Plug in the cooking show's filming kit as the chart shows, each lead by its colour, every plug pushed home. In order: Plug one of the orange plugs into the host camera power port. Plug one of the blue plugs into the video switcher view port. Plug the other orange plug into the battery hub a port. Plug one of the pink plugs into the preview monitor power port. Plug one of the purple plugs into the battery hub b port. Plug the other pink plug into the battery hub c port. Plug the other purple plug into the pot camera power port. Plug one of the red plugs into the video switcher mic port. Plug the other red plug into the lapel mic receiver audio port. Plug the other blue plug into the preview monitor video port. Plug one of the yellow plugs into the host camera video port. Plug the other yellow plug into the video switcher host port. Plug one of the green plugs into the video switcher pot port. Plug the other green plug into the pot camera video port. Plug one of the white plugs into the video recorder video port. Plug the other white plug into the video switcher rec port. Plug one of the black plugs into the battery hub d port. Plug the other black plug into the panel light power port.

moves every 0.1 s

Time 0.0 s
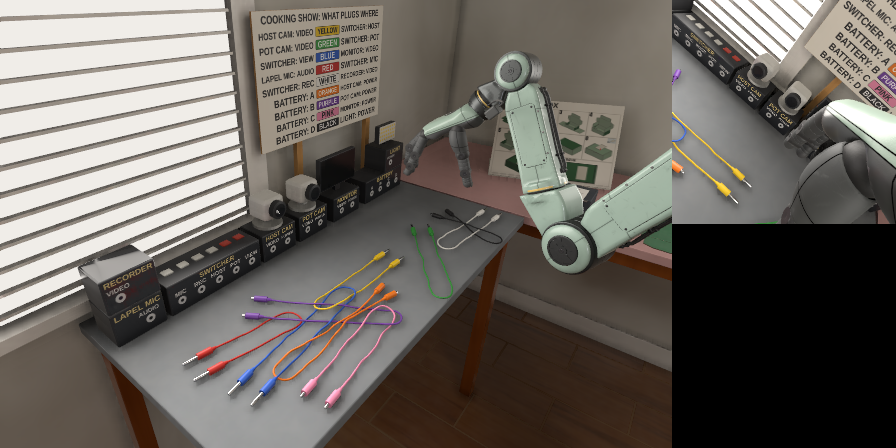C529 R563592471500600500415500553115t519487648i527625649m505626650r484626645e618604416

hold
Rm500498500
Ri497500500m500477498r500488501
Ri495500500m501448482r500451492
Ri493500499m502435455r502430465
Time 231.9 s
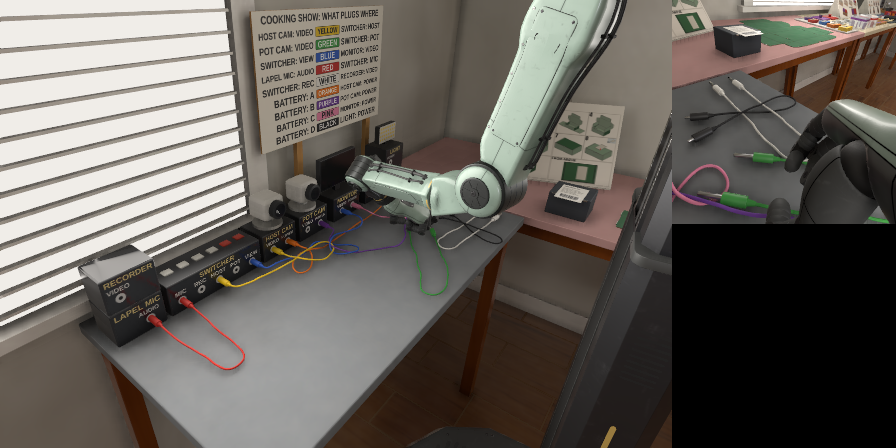C529 R560647510513588545597499475017t522530629i523581631m508553590r486548580e575579424

R499500501500500501500t500502500
R500500500t501500500
Rt500501500i500499500
Rt500503500
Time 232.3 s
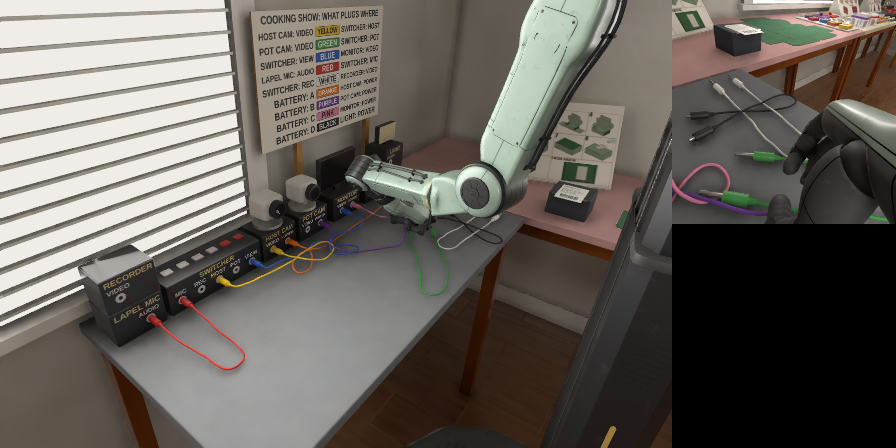C529 R560647510512588545597500475013t522533629i524577631m508553590r486548580e575579424

R500501501500499500500t500501499i500498499r500500499
R501503506500497500500t500501500i499500500
R501507512500495500500t500501499i500499499
R501511518500493500500t500504499i500496499m500500497r500500498
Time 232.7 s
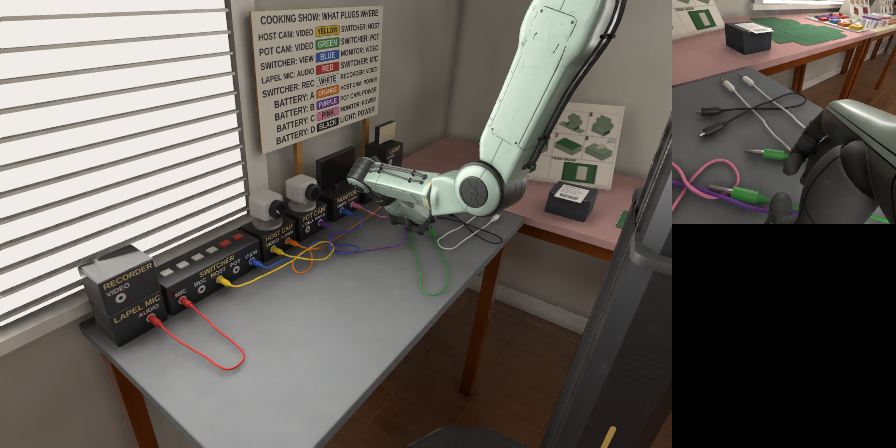C529 R560649514509588546598500480011t522535628i524576630m508553590r486548579e575578424

R502514520500491500500t500501500i500501500m499500500r500500501
R502516517500491500500r500500501
R501516512500494501500m500500502
R501513508501497501500
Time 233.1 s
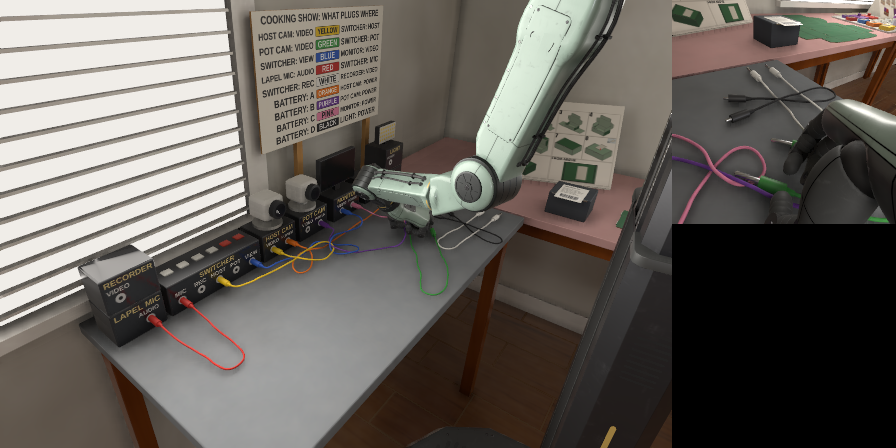C529 R560656521504589546600500491011t522535629i524577630m508553590r486548580e574578428

R501509504501498500500
R500507502
R500507502
hold
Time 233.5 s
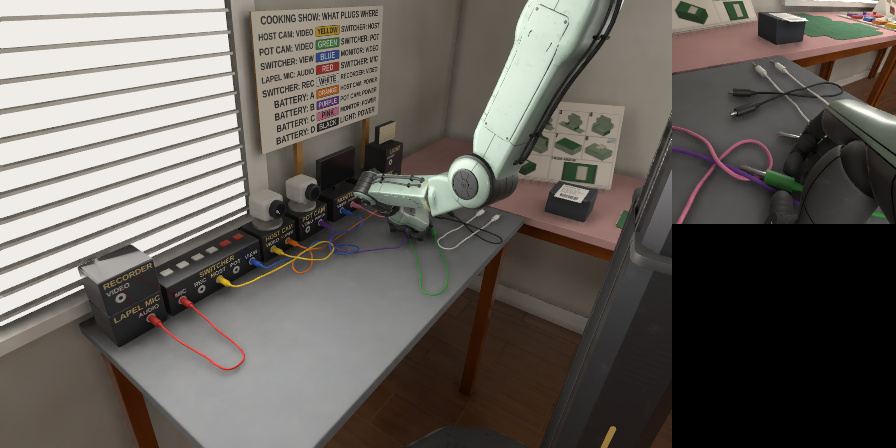C529 R560659522504588547600500492010t522536628i524578630m508553590r486548580e573577429

hold
Rt500501500i500499500
Rt499505500i500496500
hold
Ri501496501
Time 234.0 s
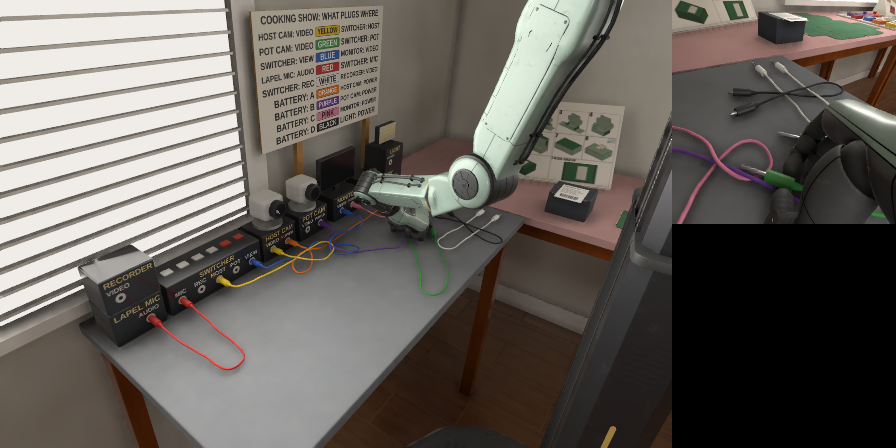C529 R560659522503588547600500492006t522539628i524575630m508553590r486548580e573577429

Rt500501501i501495501
hold
Rt500501501
Rt500503500i500501499
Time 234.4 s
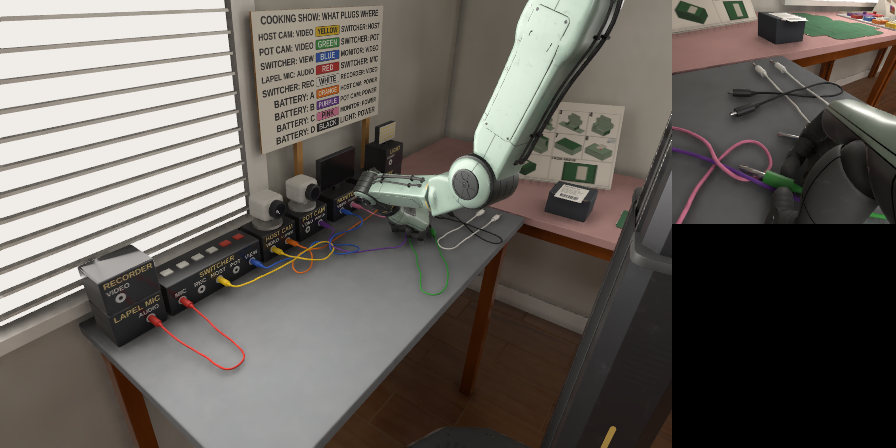C529 R560659522503588547600500492003t522540629i525571631m508553590r486548580e573577429

Rt500504500
R500501497t500504500
R500500494t500504500
R500498490t499504500
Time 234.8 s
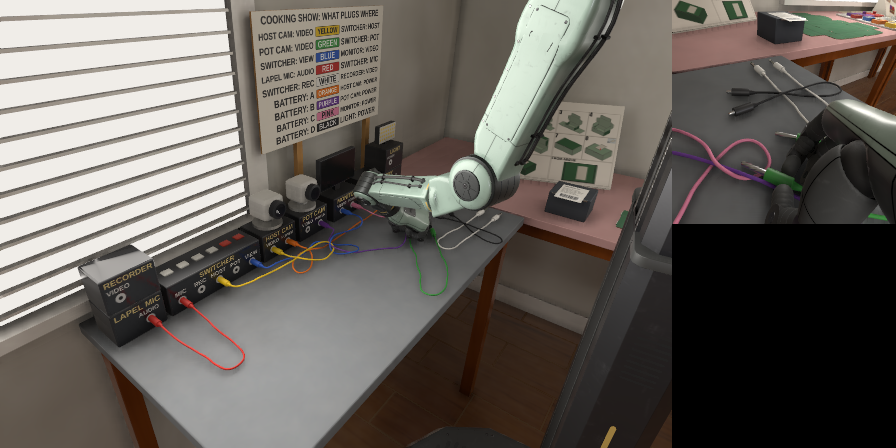C529 R560659521503588547600500492001t523543629i524573631m508553590r486548580e573578428

R499495486t500500499
R498490484t501508495i501491496m500500498r500500498
R498486484t502516490i503483491m500499496r500500496
R499487489t503522487i504479487
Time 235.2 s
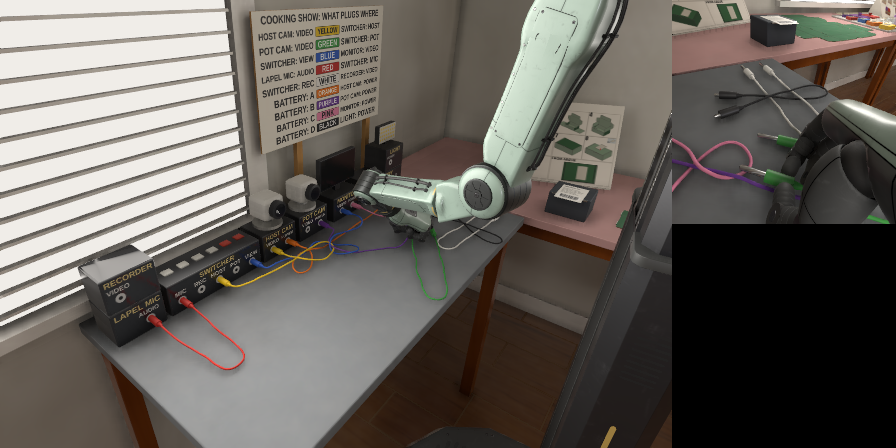C529 R560655514504588547600500492000t522545628i525571630m508553588r486548578e577579422

R500490494m500500496r500500496
R500494498i503480488m500500496r500500497
Rm500500496r500500497
Rm500500496r500501497
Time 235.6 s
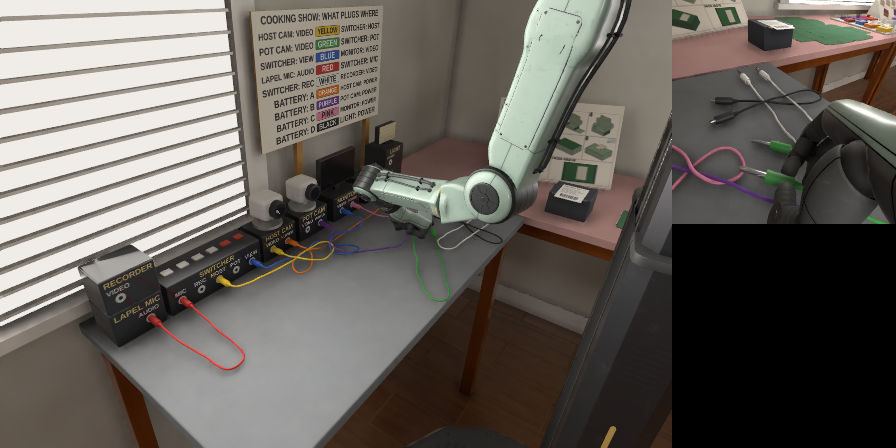C529 R560652513503588547600500492000t522545628i525570630m508552583r486548574e578580420

Rm500500496r500501497
R499499500
R496493497500498500500m500500496r500501497
R490486493500496500500
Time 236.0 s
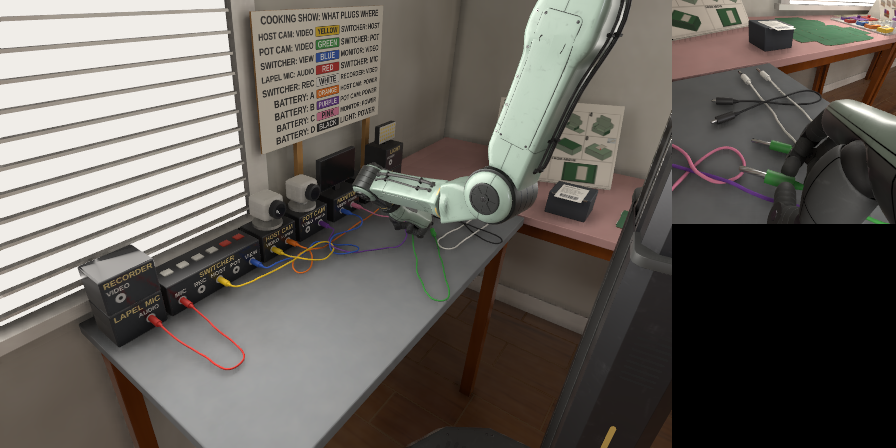C529 R559651512503588547600500493000t522545628i525570630m508552579r486550570e579580419

R481483486500494501500
R471483481500492501500m500502499r500501498
R465486475499490501500
R462490472499489501500
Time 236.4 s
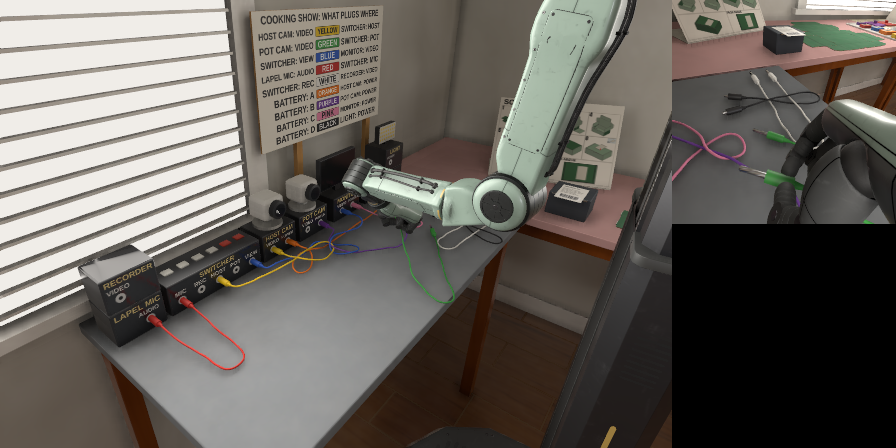C529 R547643504496588547600501505000t522545628i525570630m508554576r486551568e581580414

R460493470499489501500
R460496469499488501500
R461498468499488502500
R461499468498489502500
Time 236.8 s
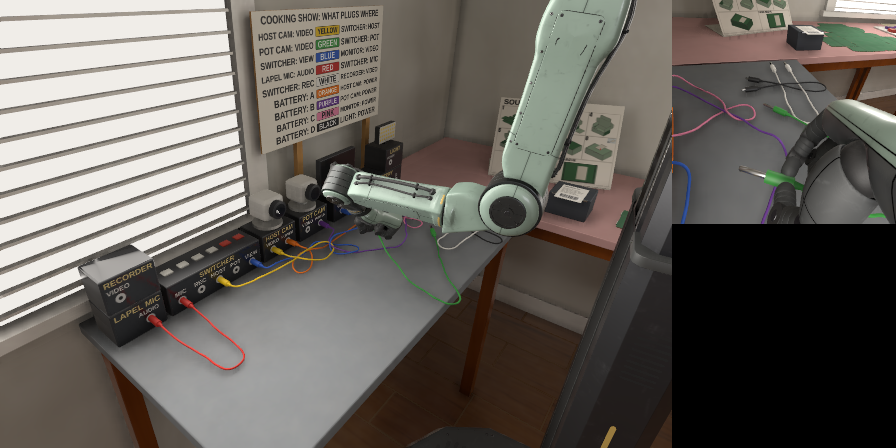C529 R529641490487589545597502522000t522545628i525570630m508554576r486551567e581580411

R460499468498489502500
R460499468498488502500
R460500468498488501500
R460501468498488501500
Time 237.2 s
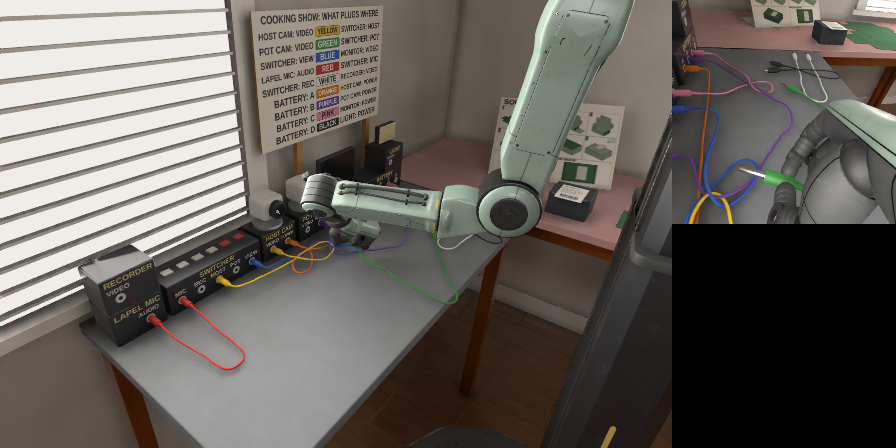C529 R511640475479589540592504539000t522545628i525570630m508554576r486551567e578580411

R460502469498488502500
R459502470498489502500
R458502471498489501500
R457502472498488501500
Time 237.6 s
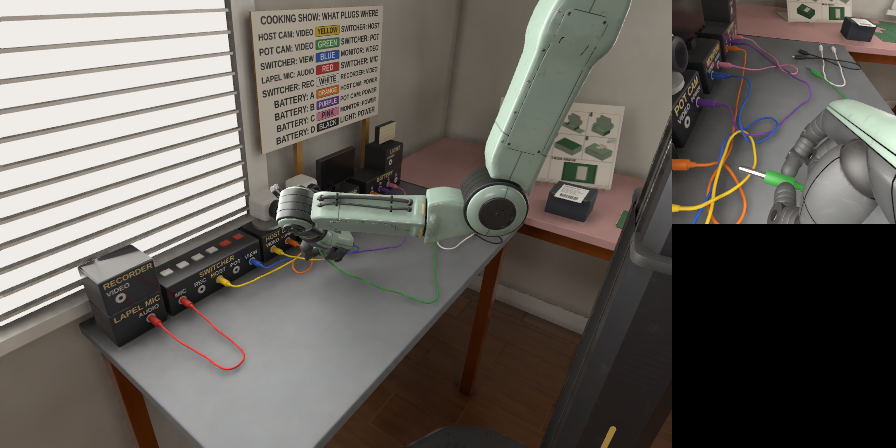C529 R493641461471589535584506554000t522545628i525570630m508554576r486551567e570579410

R457503474498488502500
R456505476498488502500
R454508481498488501500
R455512486498489501500
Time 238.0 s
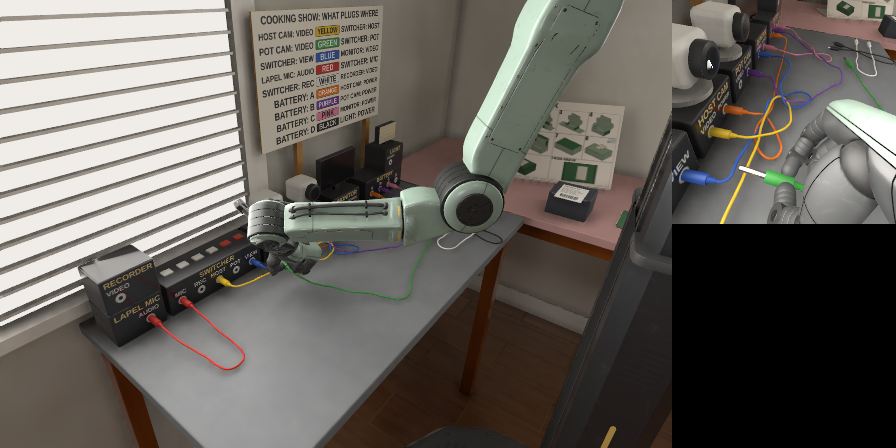C529 R473644450464589527573508568000t522545628i525570630m508554576r486551567e558576408

R463519495498490501500
R473523504499491501500
R483518509499495501500
R490510509499498501500
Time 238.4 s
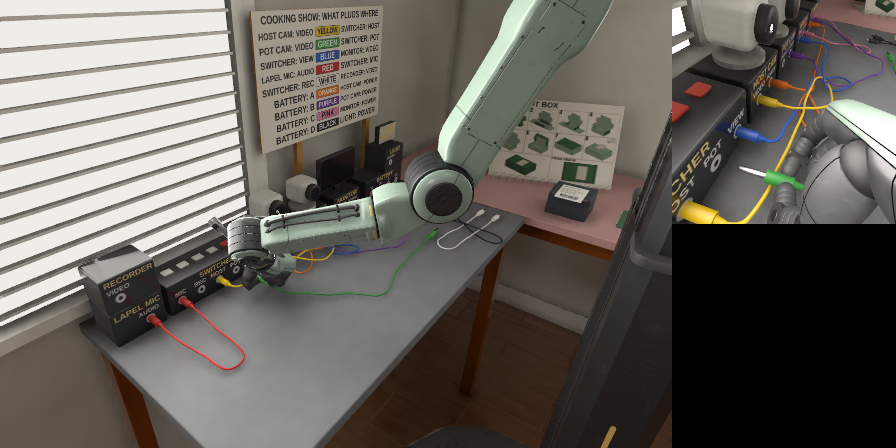C529 R460652450461590521564510576000t522545628i525570630m508554576r486551567e546572409

R495504505
R499501502
hold
hold
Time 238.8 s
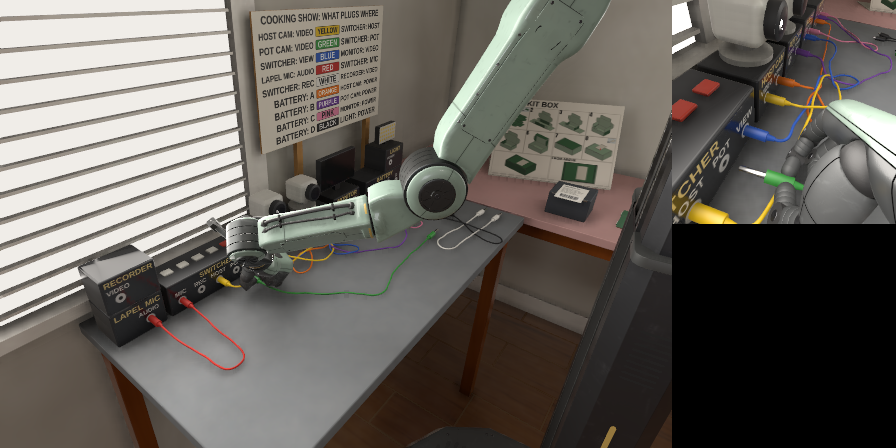C529 R458653451460589521564510576000t522545628i525570630m508554576r486551567e545571409

R496500502499502499500
R492500504498503498500
R491500505499502498500
R494500505500501499500
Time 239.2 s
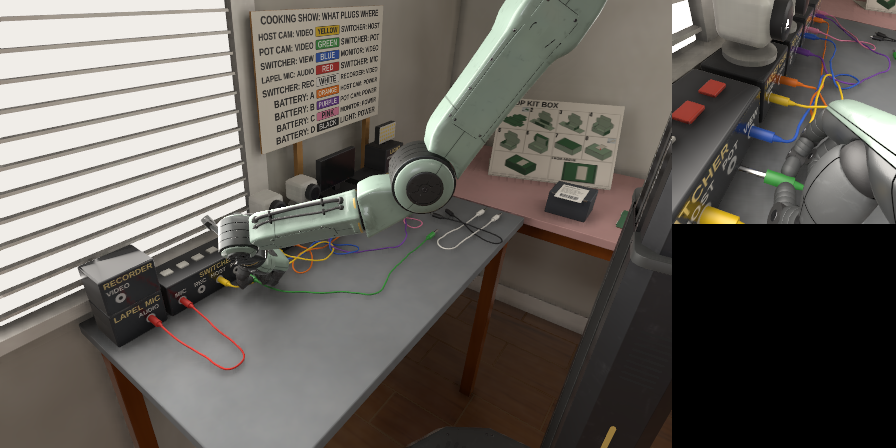C529 R456654453463591520566510574000t522545628i525570630m508554576r486551567e539568410

R495499504
R496499504
R496499504
R496500503
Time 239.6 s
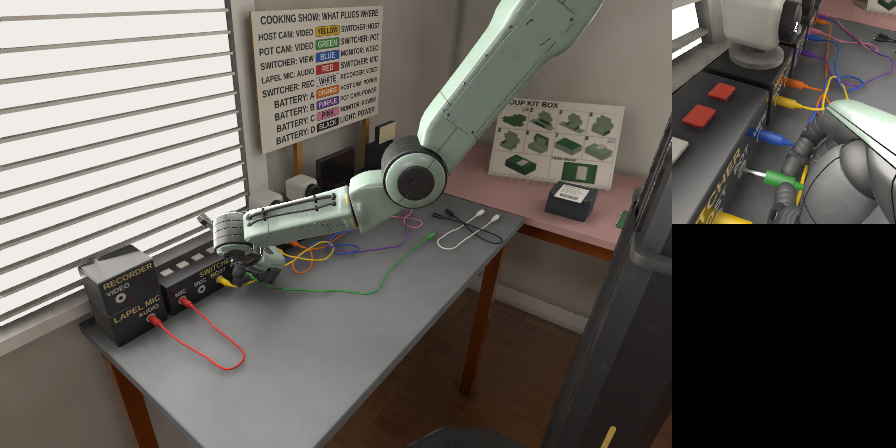C529 R454653454463591521566510574000t522545628i525570630m508554576r486551567e536566411

R497500502
hold
hold
hold
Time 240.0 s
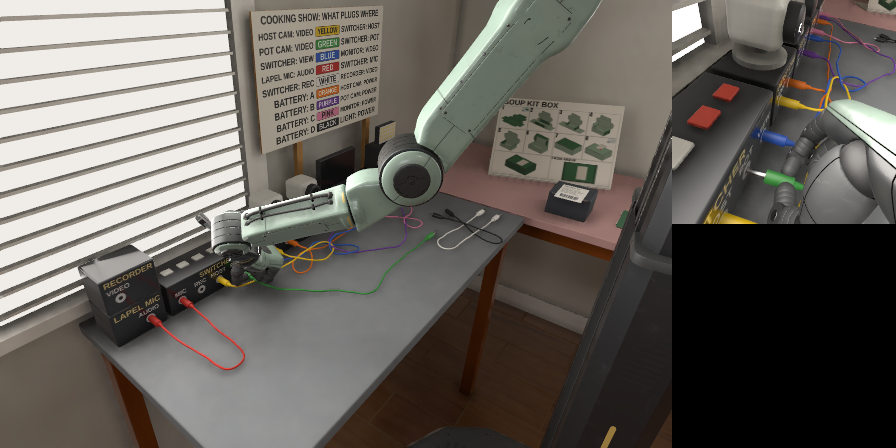C529 R453653455463591521566510574000t522545628i525570630m508554576r486551567e535566411

R498500501
R496500503501500501500
R495499504501500502500
R494499505501500502500
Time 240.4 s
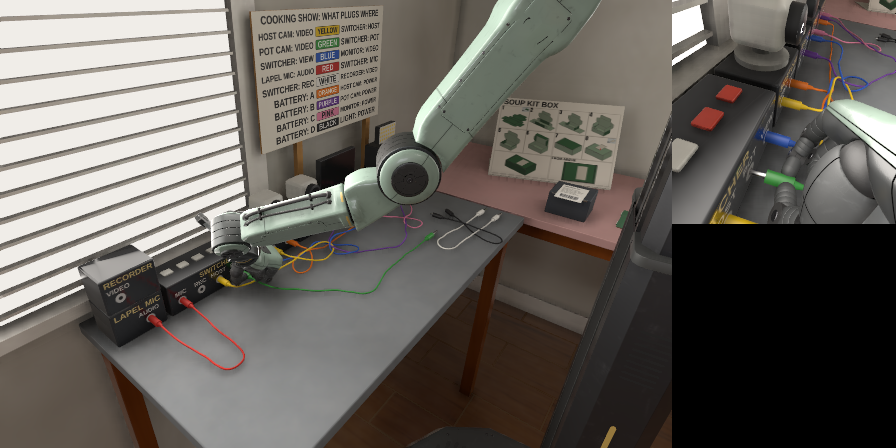C529 R452653456462590521566510574000t521545628i524570630m508554576r486551567e534565412

R494499505
R494499505
R493499505
R492498506
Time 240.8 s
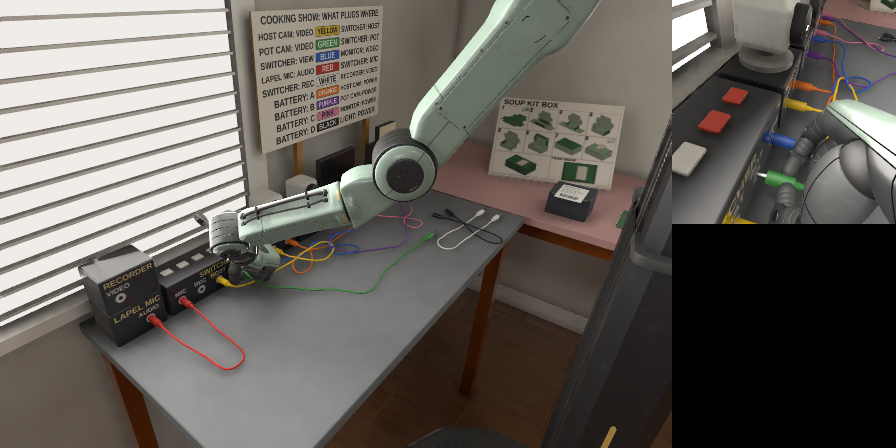C529 R451653457461590522566510574000t521545628i524571630m508554576r486551567e532564412

R491498507
R490498508500500500500
R490498508
R490498508
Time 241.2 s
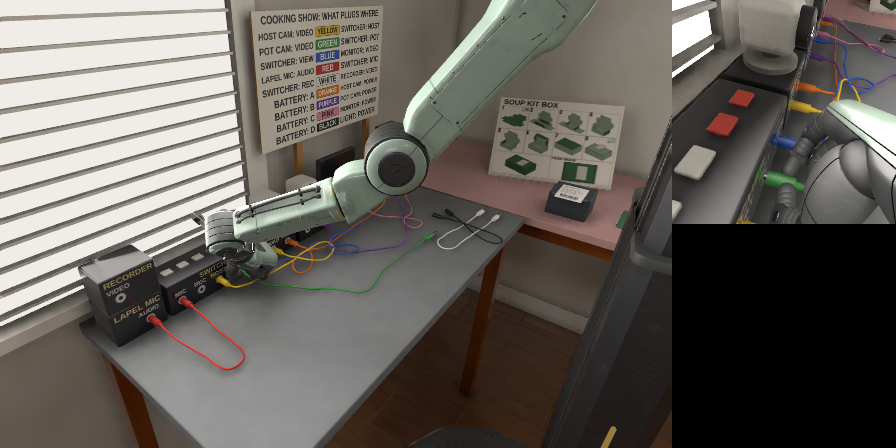C529 R449653458462590523567510574000t520545628i524570630m508554576r486551567e529561413

R491498507
hold
R495499504
R496499503
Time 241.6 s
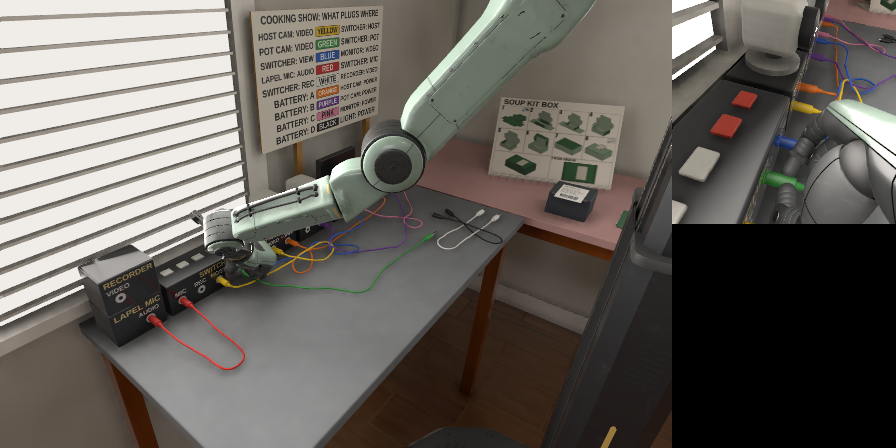C529 R449653459462590523567510574000t520545628i524570630m508554576r486551567e528561413

hold
hold
R498500502t504516491i503484491
R499500501t501506497i501494497
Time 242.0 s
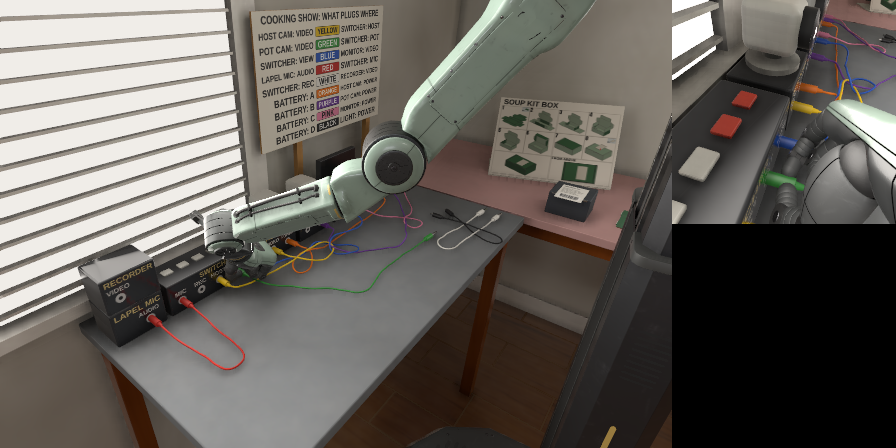C529 R449653459462590523567510574000t520545628i524570630m508554576r486551567e528561413

R500501501t500499500i500500501
Ri500501500
R500500501t500499500
Ri500502499
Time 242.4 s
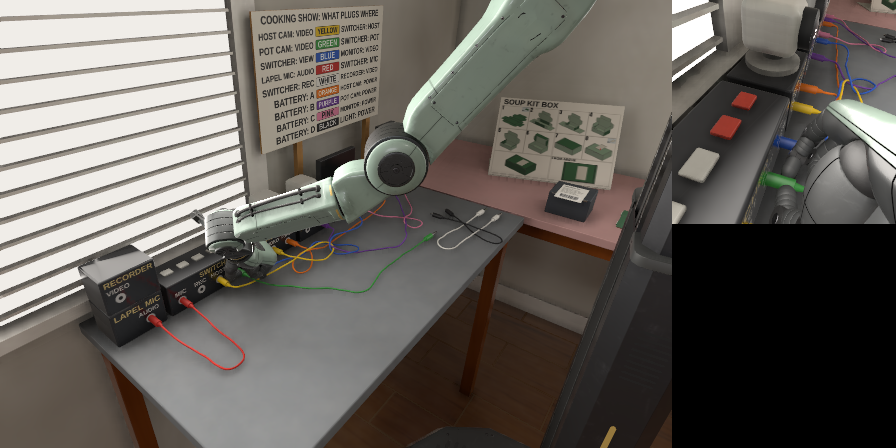C529 R449653459461589523567510574001t520543628i524571630m508554576r486551567e529562413

R500497500t500498500i499503500
R501491499t501493500i499507500m500499504r500499504
R504484496500502500500t502493500m500500507r500498507
R510479494500505500500i500503500m500500507r500498509
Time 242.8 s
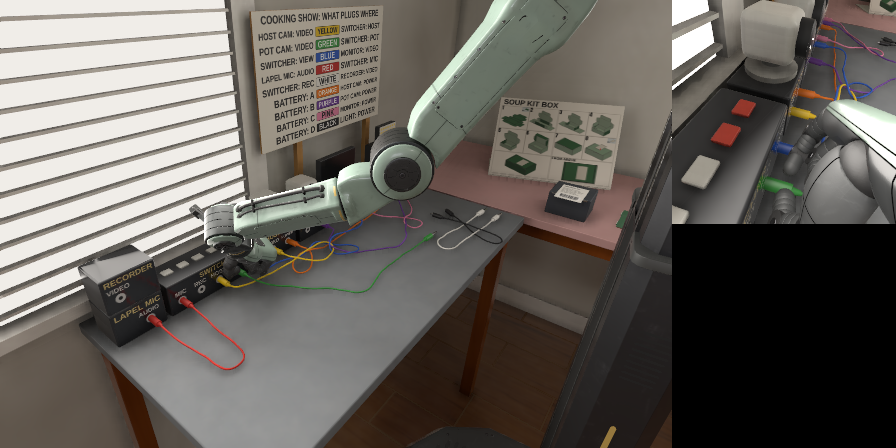C529 R449649458462590523567510573009t521538628i523577630m508553580r486550571e533564412

R523479496500509499500m500500507r500499507
R536484501501514499500m500499506r500499505
R544491509501516499500m500499505r500500503
R547496515500517498500
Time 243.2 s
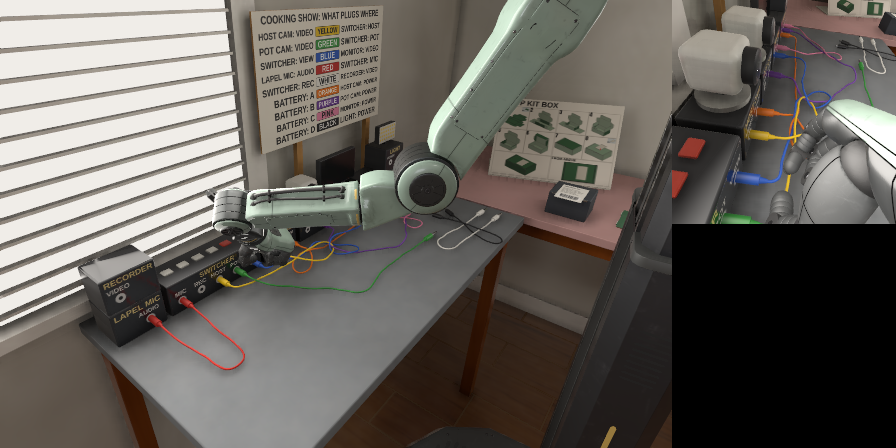C529 R464641459467590530580509560010t522536628i524578630m508553588r486548579e543570412

R547499517500518498500
R547500518500518498500m500500501
R547500519500517498500
R546500519500517498500
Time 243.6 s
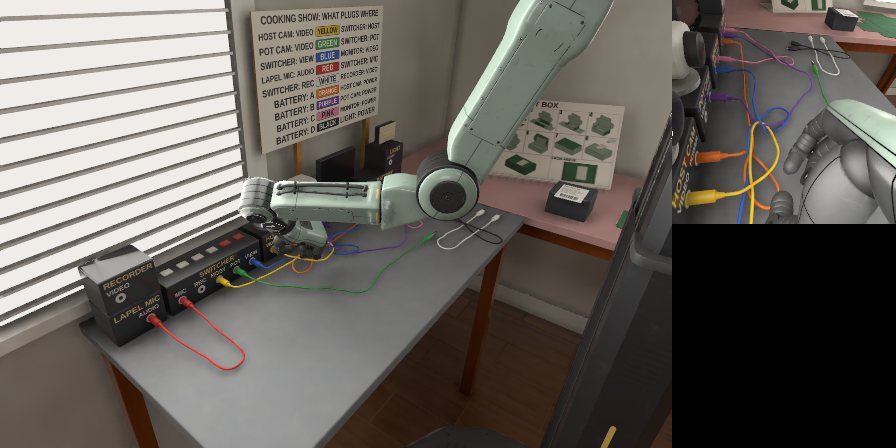C529 R485641467478590536593508537010t522536628i524578630m508553589r486549579e553574414

R547500519500518498500
R547501519500518498500
R546501519501517499500
R546500519501517499500
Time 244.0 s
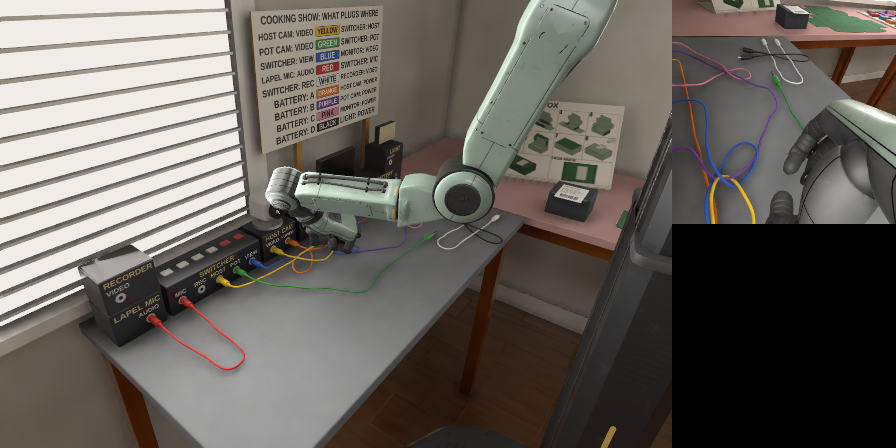C529 R506641476489591541599507511010t522536628i524578630m508553590r486549579e562577417

R546500519500517498500
R546501520500517499500
R546502519501516499500
R546502519501516499500
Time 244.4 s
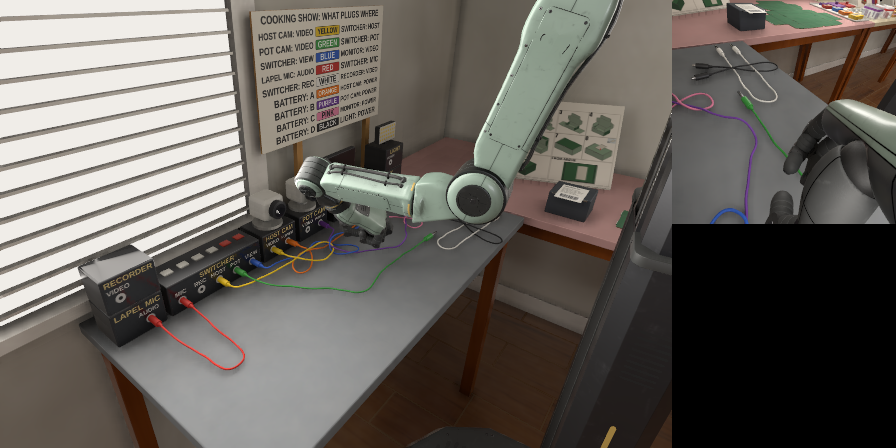C529 R527641485501591542599506486010t522536628i524578630m508553590r486549579e569578418

R546502519501517499500
R546503519501517499500
R545504519500517498500
R543505519499516498500
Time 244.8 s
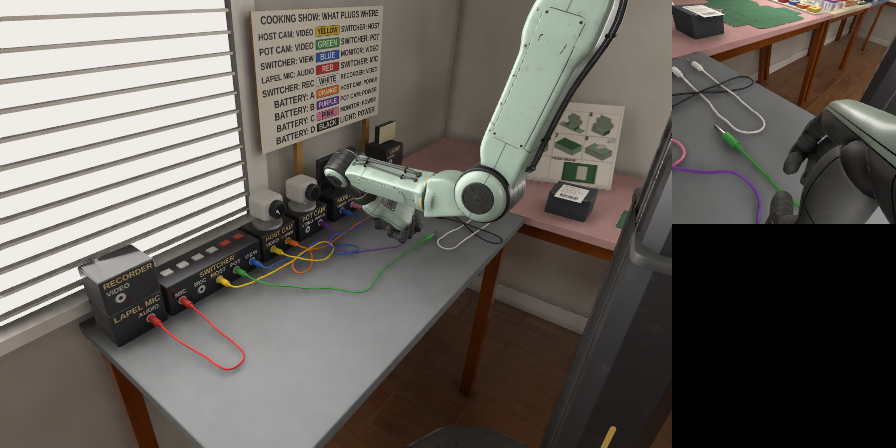C529 R548643493512591540592505461010t522536628i524578630m508553590r486549579e574579421

R536507517498515498500
R528508514498513498500
R519507511498509498500
R511506508498506499500
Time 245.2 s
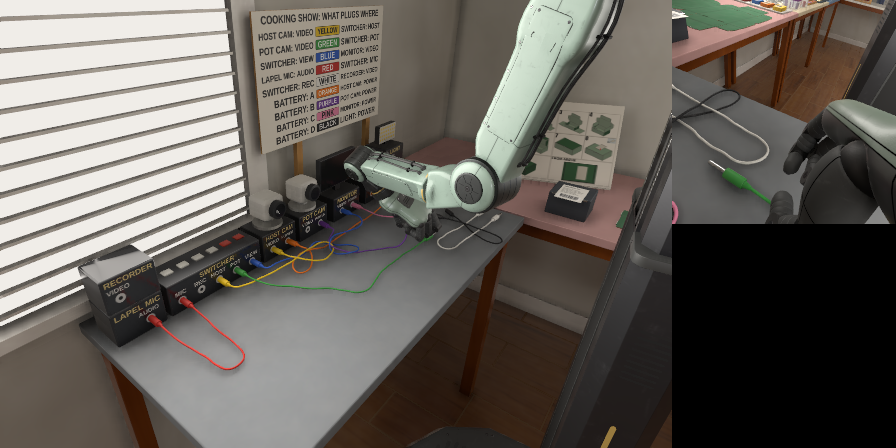C529 R562646499521592533583502444010t522536628i524578630m508553590r486549579e573578427

R505504504499503499500
hold
hold
hold
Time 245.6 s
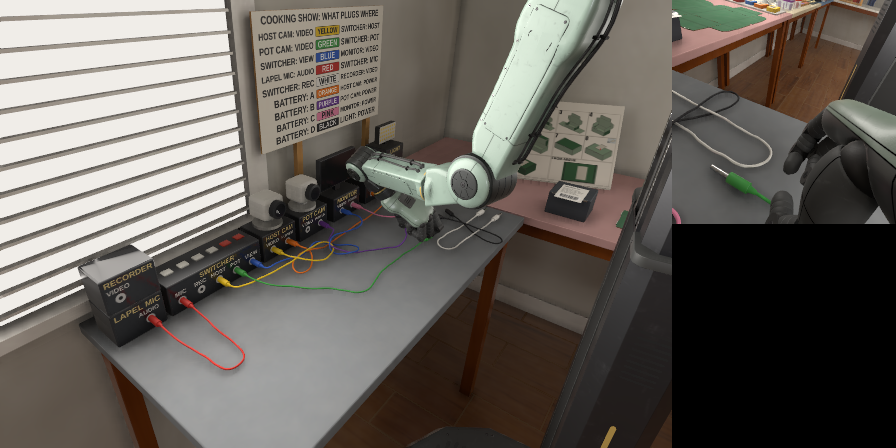C529 R563647500523592532581500441010t522536628i524578630m508553590r486549579e572577429

hold
R505505507500501500500
R511510513500502500500
R515516516500502500500
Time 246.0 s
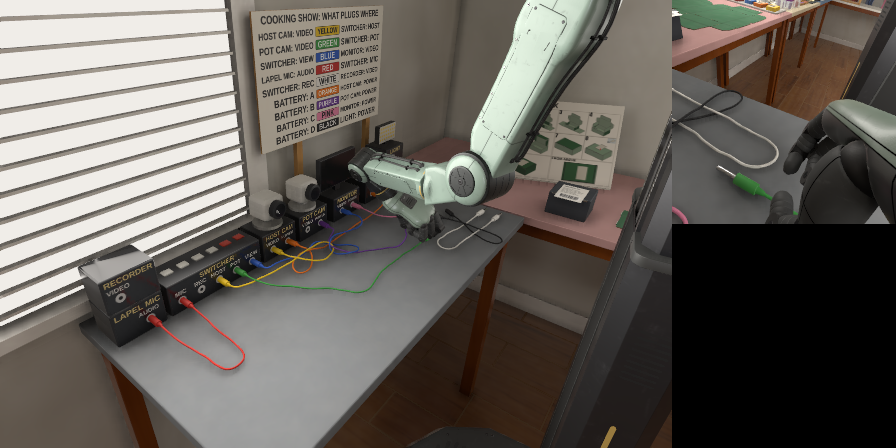C529 R566649503523592532580500440010t522536628i524578630m508553590r486549579e572576432

R515520516500502500500
R511517512
R506513506
R503511502
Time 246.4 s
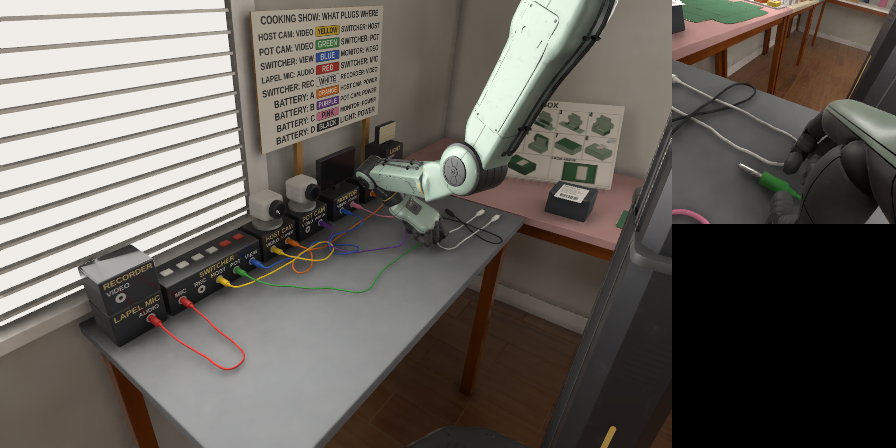C529 R571657509524592531579500439010t522536628i524578630m508553590r486549579e570574438

R502509501
hold
R500501501
Rt501500501i500499500
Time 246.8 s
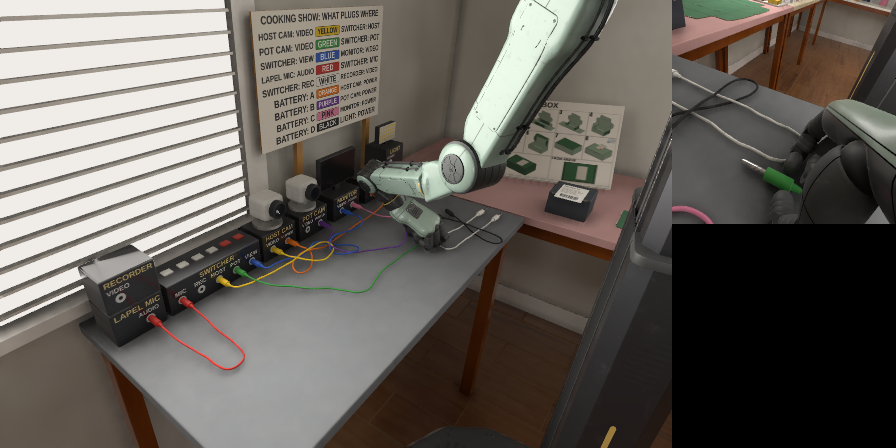C529 R571659509524592531579500439010t522536628i524578630m508553590r486549579e570574439

hold
Rt500500501
Rt500504501i500496501
hold
Ri500495500
Ri501495500
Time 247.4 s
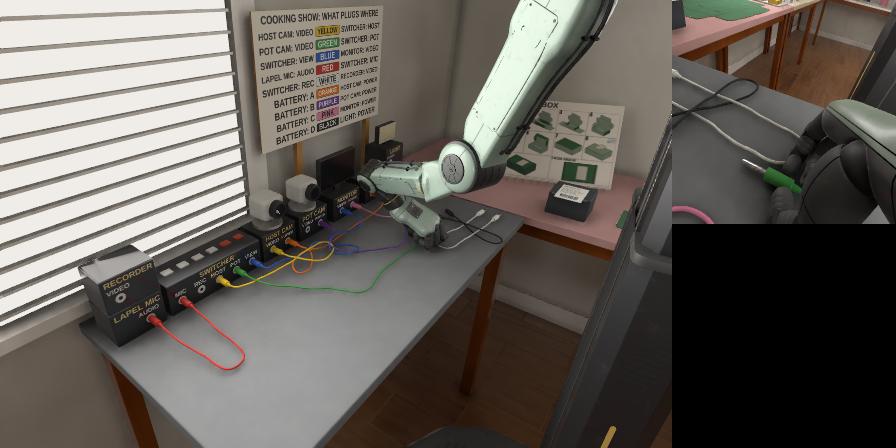C529 R571659509524592531579500439004t523540629i524574631m508553590r486549579e570574439

Ri501495500
Rt500501500i501495500
Rt500498500i500499500
R500501500t500508496i501491495m500500498r500500499
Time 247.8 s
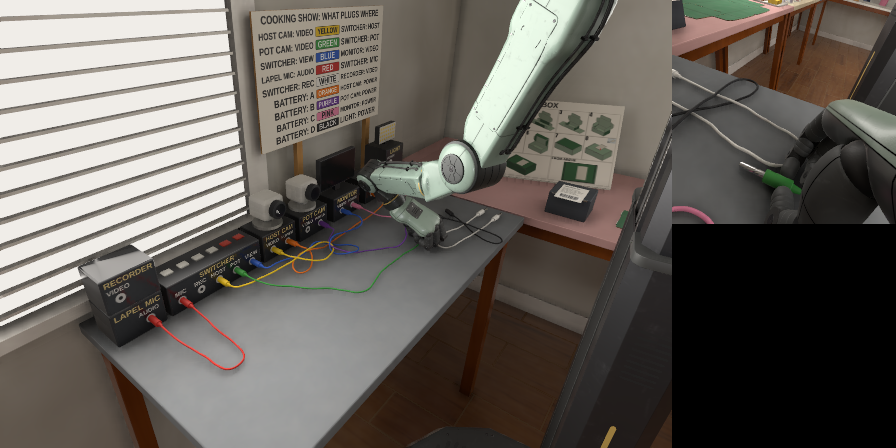C529 R571659509524592531579500439002t523540629i525570631m508553590r486549579e570574439

R500496500t501517492i503484491m500499496r500500496
R500490500500498500500t502523488i504479487
R500483500500495500500t503518491i503483490m500500496r500500496
R499477499500491499500t502514494i501487493m500500496r500500497
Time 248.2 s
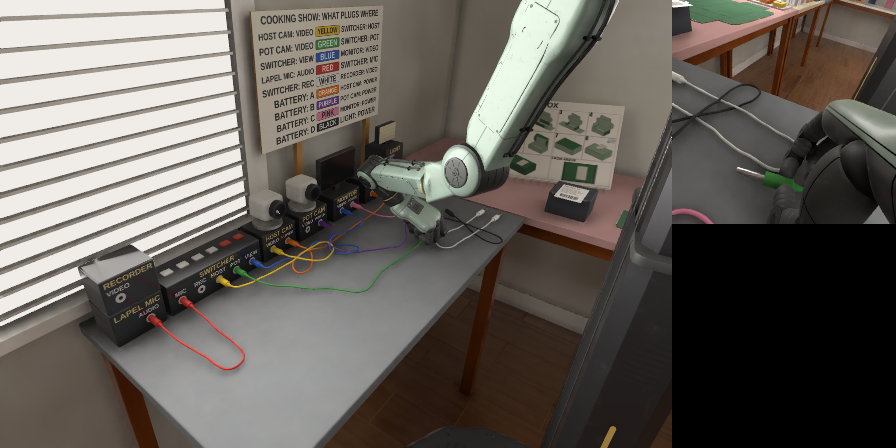C529 R571655509522592532581500442000t521542628i526568630m508552585r486549575e572575436

R491476497500486499500t502510495i501490495m500500496r500500497
R481479495500483499500t503513494i502488493m500500496r500501497
R474485494500482500500t503515492i503485492m500500496r500501497
R469490494499481500500t503517491i502483490m500500496r500501497
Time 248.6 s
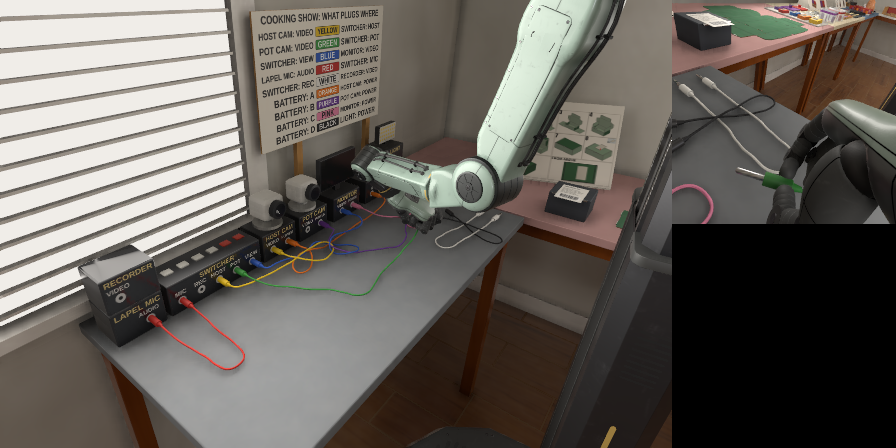C529 R563646507515592536593500463000t521542628i525568630m508552580r486550571e574578426

R468493494499481500500t504519489i504482488m500500497r500501497
R468495494500481501500t504522488i505480487m500501498
R468496493500481501500m500501498r500501498
R467497493499481500500m500502499r500501499
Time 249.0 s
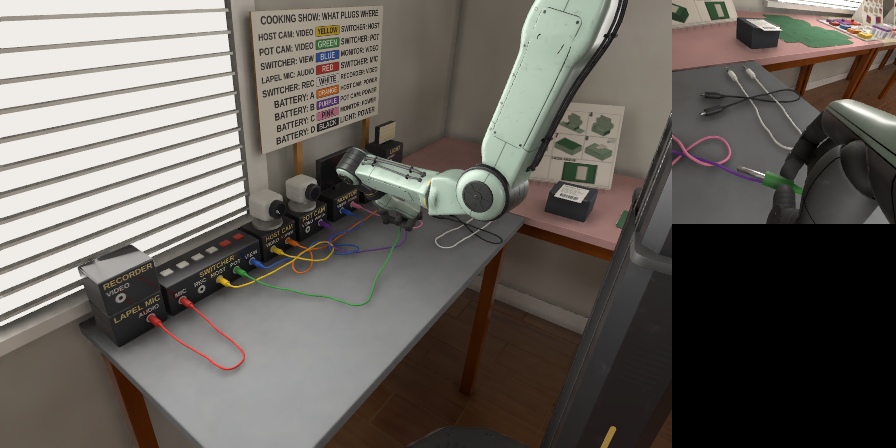C529 R548643505503593538600500492000t522542628i525567630m508553577r486551568e575579421

R468499494499482500500t503520489i504481488m500501499r500501499
R468500494500482501500t503517490i504483489m500501499
R468500494500481501500t503518490
R468500494500481501500t503516492i503485491
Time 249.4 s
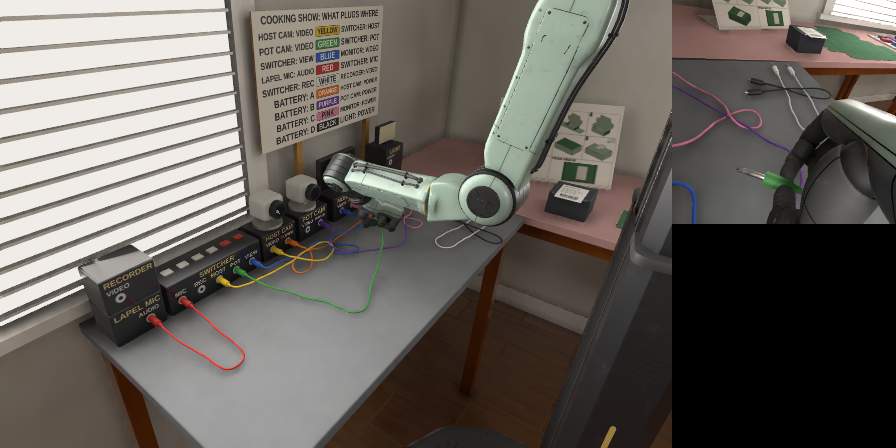C529 R533643502493593536598499520000t521542628i525567630m508554575r486552567e575579418

R467501494499481501500t503518490i504483489
R467502494499481501500t503520488i504481487
R467503494500482501500t504521487i504480486
R467504494500482500500
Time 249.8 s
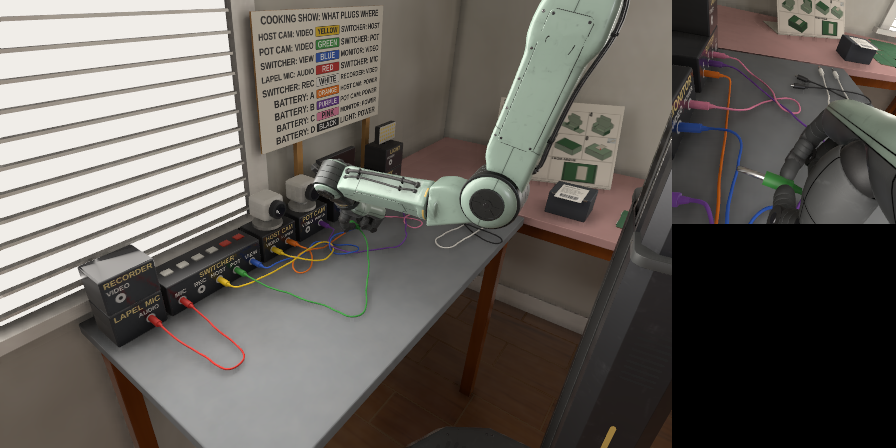C529 R518644499483593532588500547000t522543628i525567630m508554575r486552567e574579416

R468506496500481500500t503521488i504480487
R470510498500481501500
R475515503500483501500
R482518507500486500500
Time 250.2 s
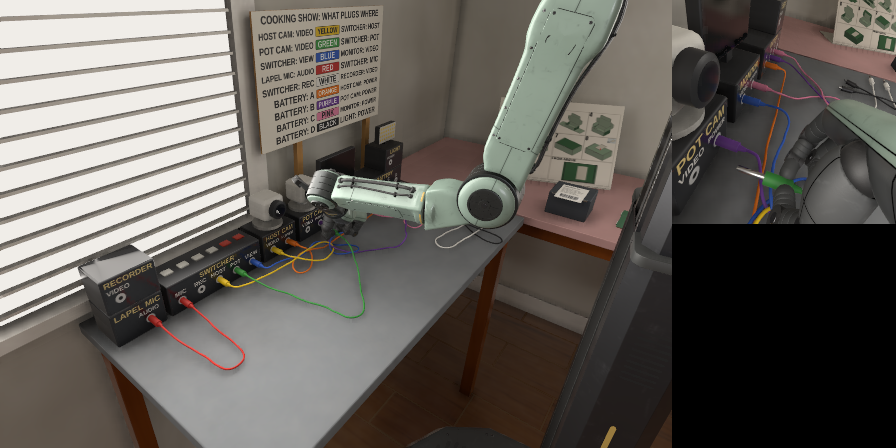C529 R504648498475593526571499570000t522543628i525568630m508554575r486552567e572579416

R488515509500490500500
R491511509499494501500
R495505506
Rt504522487i504478486
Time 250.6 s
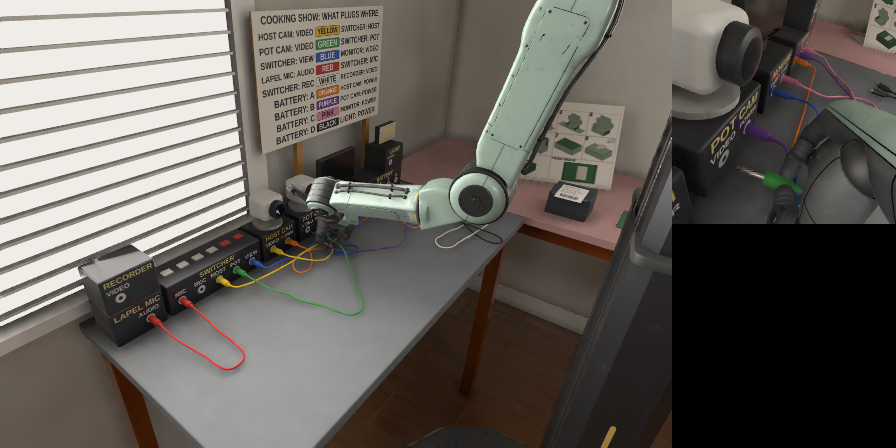C529 R500654501472593522564500577000t522543628i525568630m508554575r486552567e570578419

Rt504521488i504480487
Rt503517491i503483490m500500499r500501499
Rt502513494i502487493r500501498
R500501501t502511495i502489494r500501499
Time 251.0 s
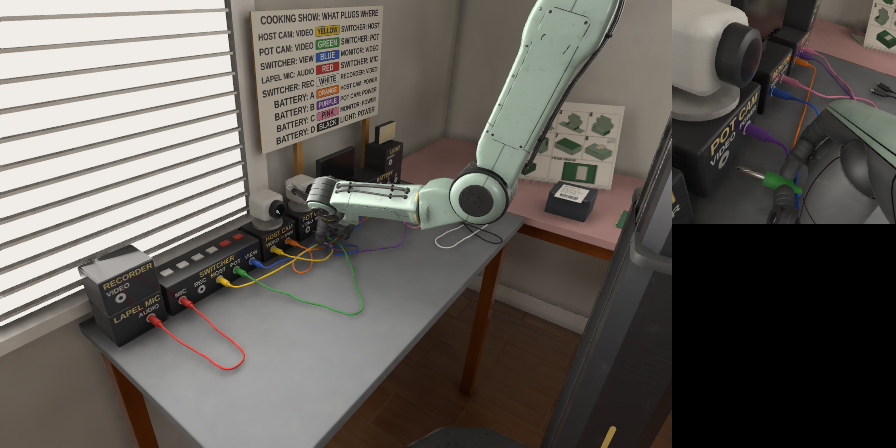C529 R500653501472593523564500577000t522542628i525567631m508554574r486552566e570579418

R497501503500503499500
R494500505500505498500m500500501r500500501
R493500506t502512494i502488493r500499501
R494499506
